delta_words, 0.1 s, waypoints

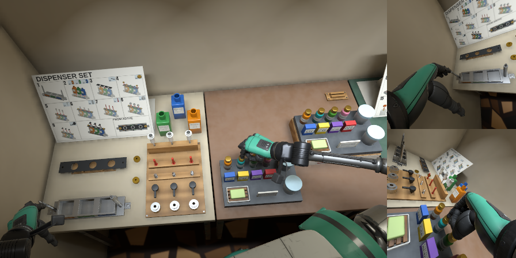R 124 938 423, -31 94 10, -78 -32 54, 0, tips 21 44 80, 17 48 125, 6 43 74, -10 40 66, -22 39 60. L -465 815 170, 0 100 1, 55 1 -83, 96, tips 15 12 123, 21 -106 124, 4 -106 125, -13 -107 122, -28 -104 102. Base. Camera 1056, -5 87 50, 100 6 0

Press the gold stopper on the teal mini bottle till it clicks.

R down 6 tipaway 0t500500500i500500500m500500501r500500501l500500502 L right 0 tipnear 1 B500500500
